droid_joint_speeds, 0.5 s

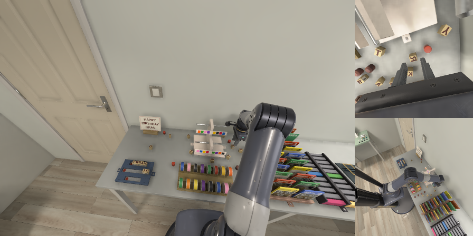R joints 19 54 66 0 60 -107, 580 -184 72, -1 0 -100, 100 -4 -1, 35. Torso joints 495. Base. Camera 26 161 730, 76 8 -65, 10 -100 0

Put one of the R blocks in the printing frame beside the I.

[-0.01, 0.12, 0.04, 0.00, -0.15, 0.05, 0.69, 0.000, 0.000, 0.000, 0.000]
